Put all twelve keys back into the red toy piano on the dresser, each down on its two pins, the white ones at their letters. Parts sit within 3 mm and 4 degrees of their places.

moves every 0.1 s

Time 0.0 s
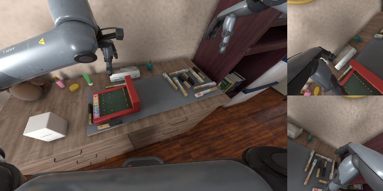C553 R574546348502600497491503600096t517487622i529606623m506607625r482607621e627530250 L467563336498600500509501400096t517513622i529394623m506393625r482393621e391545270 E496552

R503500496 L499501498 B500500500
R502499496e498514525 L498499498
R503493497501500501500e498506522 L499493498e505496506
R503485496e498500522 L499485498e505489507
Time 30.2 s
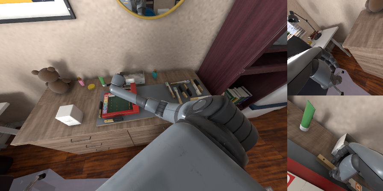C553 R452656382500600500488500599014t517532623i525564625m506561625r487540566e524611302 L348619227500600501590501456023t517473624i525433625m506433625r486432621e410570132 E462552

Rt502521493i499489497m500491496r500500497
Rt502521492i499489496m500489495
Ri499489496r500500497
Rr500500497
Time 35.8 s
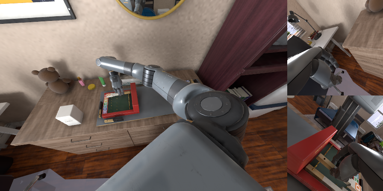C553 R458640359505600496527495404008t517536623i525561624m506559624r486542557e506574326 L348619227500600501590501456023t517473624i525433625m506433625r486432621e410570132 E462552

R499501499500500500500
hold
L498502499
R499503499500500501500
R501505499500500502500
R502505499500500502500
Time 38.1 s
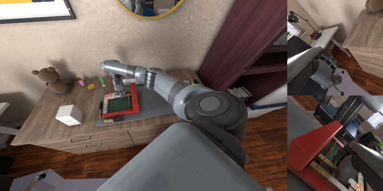C553 R460647359500600495527496404008t517536623i525561624m506559624r486542557e508577325 L348619227500600501590501456023t517473624i525433625m506433625r486432621e410570132 E462552

hold
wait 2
R499500499500501500500t502515495i499493498m500492497
Rt501505499i500498500m500497499
Rt500499500i500501500m500501500
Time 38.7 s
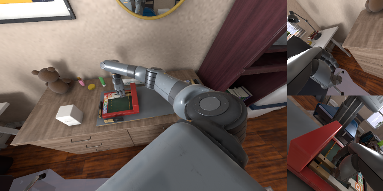C553 R459647359499600495526496404009t517536623i525561624m506560624r486542557e509577325 L348619227500600501590501456023t517473624i525433625m506433625r486432621e410570132 E462552

Rt500499500i500501500
Rt500499500i500502500m500502500
Rt500499500
R500501499
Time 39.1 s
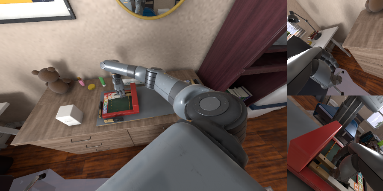C553 R459647359499600495526496403013t517534623i525563625m506562624r486542557e509577326 L348619227500600501590501456023t517473624i525433625m506433625r486432621e410570132 E462552

Rt500499499i500499499
Rt500498500r500500501
Ri500499500m500501500r500499504
R499501498i500501501r500499505
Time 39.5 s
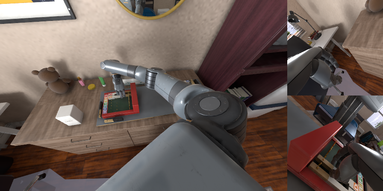C553 R460647359499600495526496403014t517532623i525563624m506563624r487542559e509577326 L348619227500600501590501456023t517473624i525433625m506433625r486432621e410570132 E462552

Rt500498501
R500500498t500498500r500499502
R500495498r500499502
R500488499t500499500
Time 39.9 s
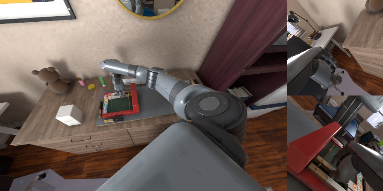C553 R460645358499600495526496403017t517530623i525564625m506563624r487540563e511577326 L348619227500600501590501456023t517473624i525433625m506433625r486432621e410570132 E462552

R502478500500503500500r500500502e523488512
R506469500500507500500m500501500r500500502e533482516
R513464501500514500500r500500503e545478517
R517466502499518500500t500499500e549480513
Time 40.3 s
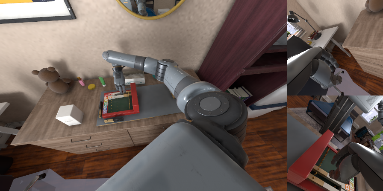C553 R464631359499600496511497401017t517530623i525564625m506564624r487540566e521570332 L348619227500600501590501456023t517473624i525433625m506433625r486432621e410570132 E462552

R512479501499513500500
R504493500
hold
R497502499 L497503499
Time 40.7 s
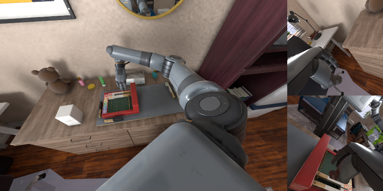C553 R466627360498600496503496400018t517529623i525564625m506564624r487540566e529567333 L348619227500600501590501456023t517473624i525433625m506433625r486432621e410570132 E462552

R498501499
L499501500
R500501500
hold
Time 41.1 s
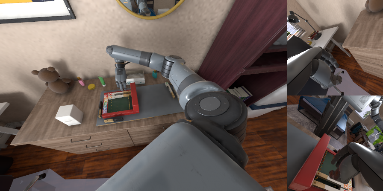C553 R466627360498600496503496400018t517529623i525564625m506564624r487540566e528567333 L348619227500600501590501456023t517473624i525433625m506433625r486432621e410570132 E462552

R499502500
hold
hold
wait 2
Re507510498
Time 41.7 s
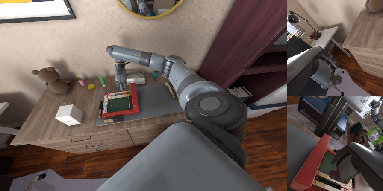C553 R466627360498600496503496400018t517529623i525564625m506564624r487540566e528567333 L348619227500600501590501456023t517473624i525433625m506433625r486432621e410570132 E462552

Re507517495
R499501499e505518495
R500500499500501499500e507516494
R511493501500510499500e524514496
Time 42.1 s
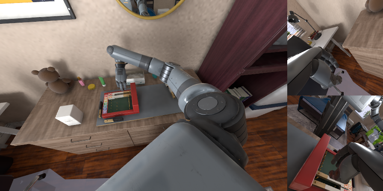C553 R466627360498600495503495400018t517529623i525564625m506564624r487540566e527575331 L348619227500600501590501456023t517473624i525433625m506433625r486432621e410570132 E462552

R523486504501520500500e545507498
R530489506501524500500
R531495506500526500500
R530500505499526500500
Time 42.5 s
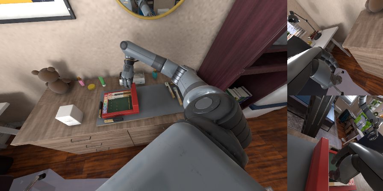C553 R478623363497600497469496405018t517529623i525564625m506564624r487540566e545577330 L347619227500600501590501456023t517473624i525433625m506433625r486432621e410570132 E462552

R529501505500525500500
R528501505500525500500
R529500506500525500500
R529501506500525499500
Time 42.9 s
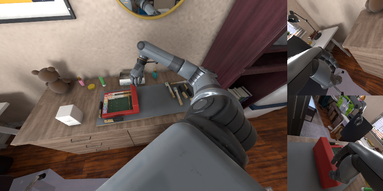C553 R492623366496600498435496424018t517529623i525564625m506564624r487540566e565575324 L348619227500600501590501456023t517473624i525433625m506433625r486432621e410570132 E462552

R529501506500525499500
R528501505500525500500
R528501505500525500500e536482478
R529501505500525500500e532481478
